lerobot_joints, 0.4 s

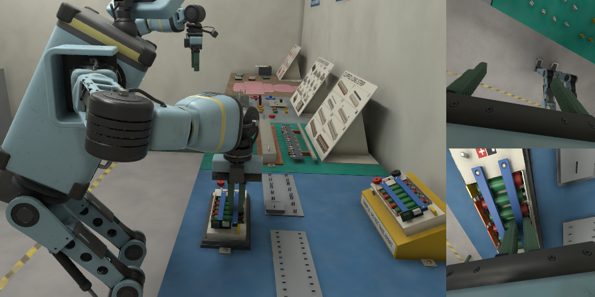R joints 118 80 -99 127 83 -82 -30, 384 -376 843, 0 0 -100, 97 -22 0, 11. L joints 34 106 16 115 114 -101 29, 365 446 1071, 0 0 -100, 0 -100 0, 110. Torso joints 376. Base. Camera 220 -1155 1257, 16 93 -32, 99 -16 2
{"right_j1.pos": 117.5, "right_j2.pos": 80.3, "right_j3.pos": -99.0, "right_j4.pos": 126.5, "right_j5.pos": 83.2, "right_j6.pos": -81.8, "right_j7.pos": -30.3, "right_grip.pos": 10, "left_j1.pos": 33.8, "left_j2.pos": 106.5, "left_j3.pos": 15.7, "left_j4.pos": 115.4, "left_j5.pos": 114.0, "left_j6.pos": -100.6, "left_j7.pos": 29.3, "left_grip.pos": 100, "t1.pos": 376.4, "forward.pos": 0.0, "left.pos": 0.0, "turn_left.pos": 0.0}

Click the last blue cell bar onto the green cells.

{"right_j1.pos": 117.5, "right_j2.pos": 80.2, "right_j3.pos": -98.9, "right_j4.pos": 126.4, "right_j5.pos": 83.2, "right_j6.pos": -81.8, "right_j7.pos": -30.3, "right_grip.pos": 23, "left_j1.pos": 33.8, "left_j2.pos": 106.5, "left_j3.pos": 15.7, "left_j4.pos": 115.4, "left_j5.pos": 114.0, "left_j6.pos": -100.6, "left_j7.pos": 29.3, "left_grip.pos": 100, "t1.pos": 376.4, "forward.pos": 0.0, "left.pos": -0.1, "turn_left.pos": 0.0}
